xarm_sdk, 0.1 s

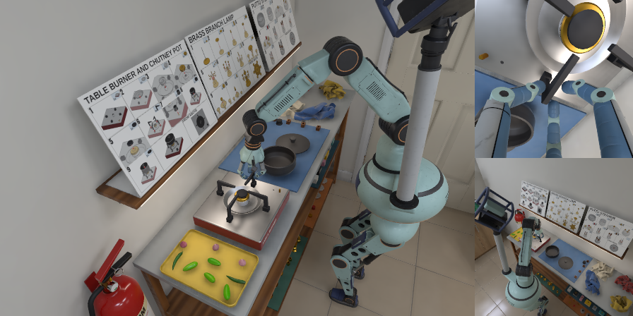R 460 288 962, 11 -1 -99, 99 0 11, 28, tips 0 -22 147, 19 11 146, -19 11 147. Base. Camera 28 1108 1791, 40 -67 -62, -88 -46 -7
arm.set_servo_cartesian([460.1, 288.1, 961.6, 173.7, 0.3, 90.2])
arm.set_gripper_position(165)
arm.move_thumb(0.0, -22.3, 146.9)
arm.move_index(18.5, 10.6, 146.4)
arm.move_middle(-19.0, 10.7, 146.6)
base.move(0.0, 0.0, 0.0)

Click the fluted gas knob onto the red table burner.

arm.set_servo_cartesian([460.5, 287.7, 968.6, 173.7, 0.3, 90.2])
arm.set_gripper_position(169)
arm.move_thumb(0.0, -22.9, 146.9)
arm.move_index(18.9, 11.2, 146.4)
arm.move_middle(-19.2, 10.5, 146.6)
base.move(-0.1, 0.2, 0.0)
